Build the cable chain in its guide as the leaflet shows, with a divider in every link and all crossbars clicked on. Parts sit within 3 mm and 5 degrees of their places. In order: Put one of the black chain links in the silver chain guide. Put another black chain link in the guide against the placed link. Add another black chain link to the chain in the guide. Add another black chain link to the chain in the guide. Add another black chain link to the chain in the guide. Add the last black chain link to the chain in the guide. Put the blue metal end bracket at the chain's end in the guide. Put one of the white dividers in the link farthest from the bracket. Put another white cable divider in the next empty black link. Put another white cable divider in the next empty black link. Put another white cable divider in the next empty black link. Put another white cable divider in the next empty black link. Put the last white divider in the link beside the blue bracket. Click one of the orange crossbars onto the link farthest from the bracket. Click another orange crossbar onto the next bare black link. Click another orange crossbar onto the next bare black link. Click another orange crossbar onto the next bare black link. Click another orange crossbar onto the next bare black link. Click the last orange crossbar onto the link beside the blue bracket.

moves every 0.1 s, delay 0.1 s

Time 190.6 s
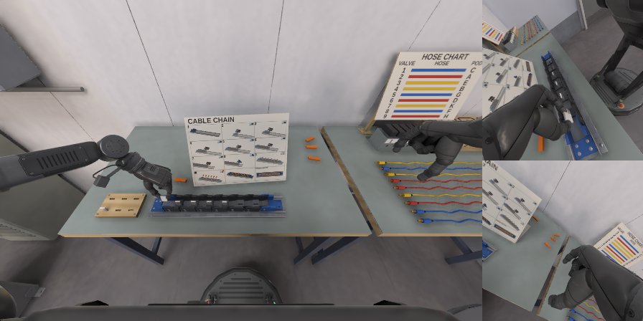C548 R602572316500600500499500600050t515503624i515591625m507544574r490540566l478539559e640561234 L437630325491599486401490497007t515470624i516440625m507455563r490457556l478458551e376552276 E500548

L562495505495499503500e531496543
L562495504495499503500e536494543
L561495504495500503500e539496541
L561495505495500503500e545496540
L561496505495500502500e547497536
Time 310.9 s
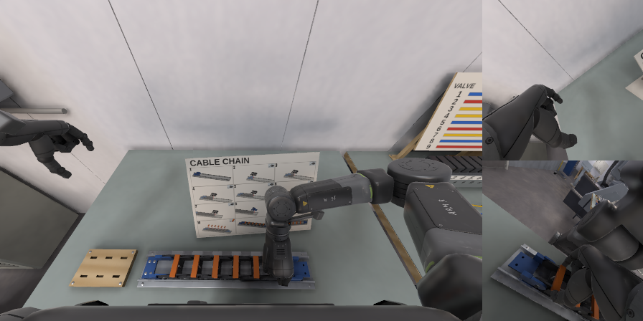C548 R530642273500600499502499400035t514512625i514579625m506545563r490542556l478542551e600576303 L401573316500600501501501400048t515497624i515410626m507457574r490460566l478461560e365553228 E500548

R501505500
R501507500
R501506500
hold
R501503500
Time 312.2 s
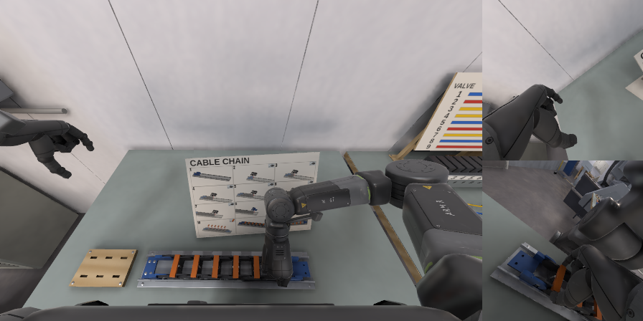C548 R529643273500600499502499400038t514510625i514581625m506545563r490542556l478542551e599577303 L401573316500600501501501400048t515497624i515410626m507457574r490460566l478461560e365553228 E500548

R501492500t500492500i500509500m500499504r500500503l500499503
R501488500t501493500i501509500m500499506r500499504
R501478500t501495500m500500506r500497504l501498506
R501466500t501499500i501502500m500500506r500499505l501499503
R501457500m500500506
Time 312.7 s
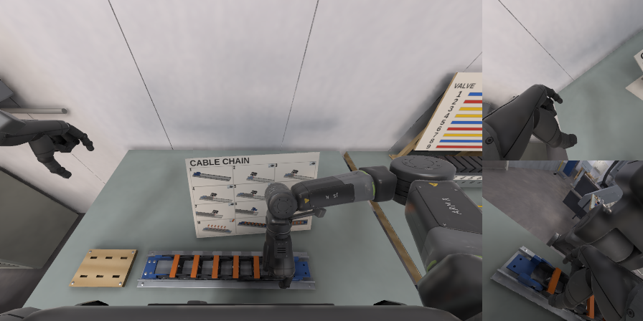C548 R529636273500600499502499400050t515503625i515591625m506544569r490540560l478540555e600575304 L401573316500600501501501400048t515497624i515410626m507457574r490460566l478461560e365553228 E500548

R501454500r500500504l500500502
R501458500l500500503
R501464500m500500501l500500502
R502473500r500500502l500500502e500481503
R501481500e498484503
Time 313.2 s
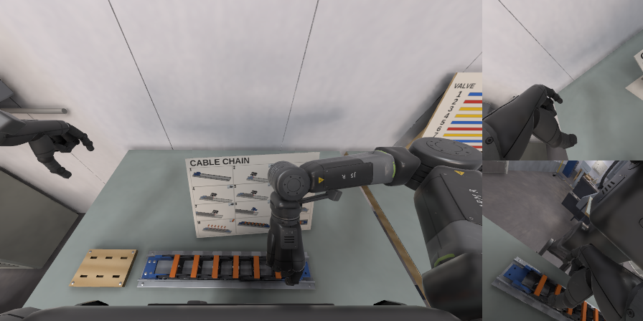C548 R529615273500600499502499400049t515503625i515591625m506544574r490540565l478540558e601564305 L401573316500600501501501400048t515497624i515410626m507457574r490460566l478461560e365553228 E500548

R501490500e499494501
R501495500
hold
R501501500
hold
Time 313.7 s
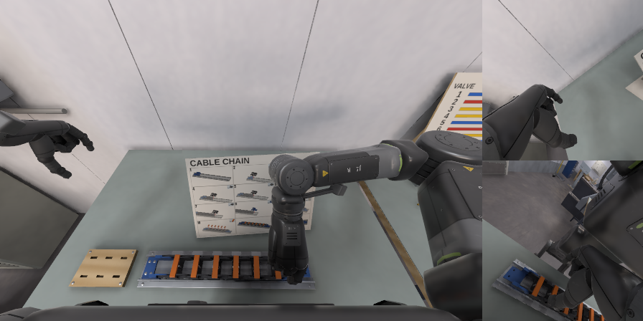C548 R530612273500600499502499400049t515503625i515591625m506544574r490540566l478540559e601560306 L401573316500600501501501400048t515497624i515410626m507457574r490460566l478461560e365553228 E500548

hold
hold
hold
hold
hold
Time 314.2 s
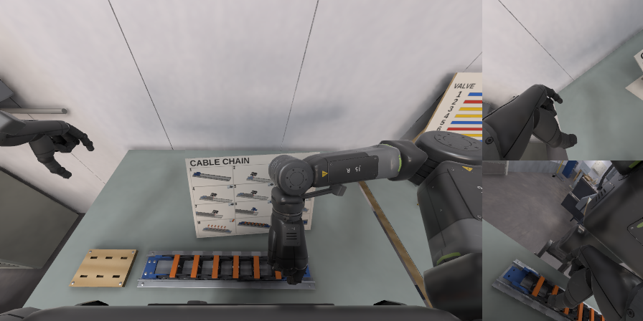C548 R529612273500600499502499400049t515503625i515591625m506544574r490540566l478540559e601560306 L401573316500600501501501400048t515497624i515410626m507457574r490460566l478461560e365553228 E500548

hold
hold
hold
hold
hold
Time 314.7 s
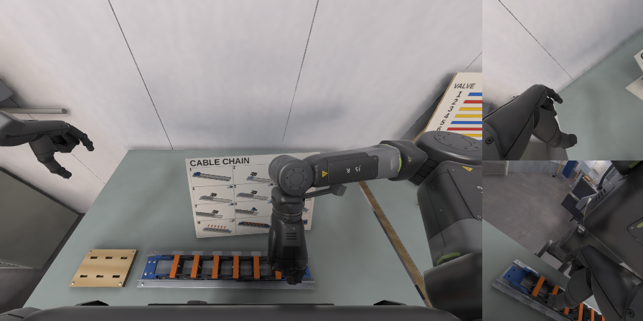C548 R529612273500600499502499400049t515503625i515591625m506544574r490540566l478540559e601560306 L401573316500600501501501400048t515497624i515410626m507457574r490460566l478461560e365553228 E500548

done
